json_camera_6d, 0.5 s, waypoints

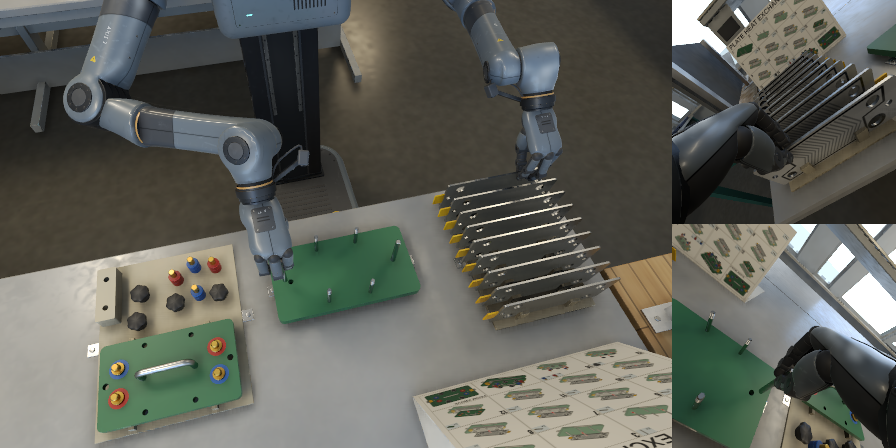R -97 71 757, 1 59 81, 25 78 -57, 0, tips 17 39 123, 24 51 124, 6 56 125, -13 48 121. L 407 -115 912, 1 60 80, -25 -77 59, 0, tips 16 -40 123, 24 -54 125, 6 -55 125, -13 -41 59. Base. Camera 803, 2 -52 -86
{"right": {"position": [-0.097, 0.071, 0.757], "rotation": [0.969, -0.203, 0.140, 0.246, 0.783, -0.571], "gripper": 0.000, "thumb": [0.017, 0.039, 0.123], "index": [0.024, 0.051, 0.124], "middle": [0.006, 0.056, 0.125], "ring": [-0.013, 0.048, 0.121]}, "left": {"position": [0.407, -0.115, 0.912], "rotation": [-0.969, 0.204, -0.137, -0.246, -0.772, 0.587], "gripper": 0.000, "thumb": [0.016, -0.040, 0.123], "index": [0.024, -0.054, 0.125], "middle": [0.006, -0.055, 0.125], "ring": [-0.013, -0.041, 0.059]}, "base": [0.000, 0.000, 0.000]}

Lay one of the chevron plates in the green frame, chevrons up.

{"right": {"position": [-0.087, 0.069, 0.769], "rotation": [0.969, -0.192, 0.158, 0.248, 0.772, -0.585], "gripper": 0.000, "thumb": [0.018, 0.050, 0.119], "index": [0.024, 0.047, 0.122], "middle": [0.006, 0.049, 0.122], "ring": [-0.013, 0.048, 0.121]}, "left": {"position": [0.407, -0.115, 0.911], "rotation": [-0.969, 0.204, -0.137, -0.246, -0.772, 0.587], "gripper": 0.000, "thumb": [0.021, -0.068, 0.110], "index": [0.023, -0.037, 0.118], "middle": [0.006, -0.042, 0.118], "ring": [-0.013, -0.041, 0.057]}, "base": [0.000, 0.000, 0.000]}
